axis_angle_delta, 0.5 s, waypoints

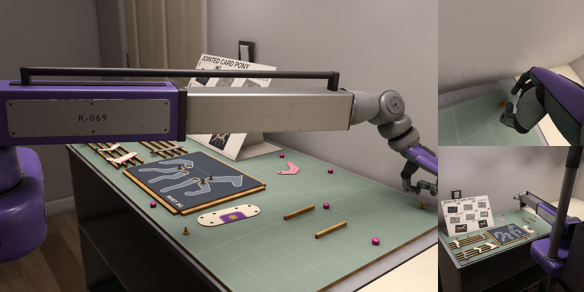R 933 -175 38, 0 0 -100, 73 -68 0, 4, tips 18 31 104, 18 65 105, 7 36 86, -8 31 78, -18 32 70. Base. Camera 172 -757 452, 38 86 -33, 91 -40 0

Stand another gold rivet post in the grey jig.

position: -0.3 -0.1 -3.4; gripper: 0.5; thumb: 0.0 0.0 0.0; index: -0.1 0.0 0.1; middle: 0.0 0.0 0.0; ring: 0.0 0.0 0.0; little: 0.0 0.0 0.0
base: 0.0 0.0 0.0
